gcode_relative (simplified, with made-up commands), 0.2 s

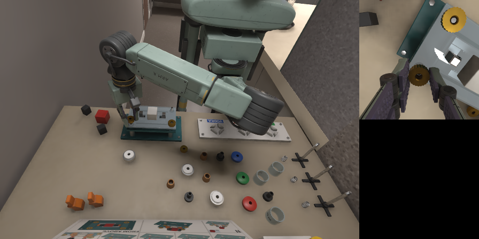R 428 -356 105, 0 0 -100, -50 87 0, 26. Base. Camera 862 -238 571, -68 8 -73, 2 100 9

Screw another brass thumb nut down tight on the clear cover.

G91 G1 X-0.2 Y0.1 Z-4.6 A0.0 B0.0 C0.0 S20.7
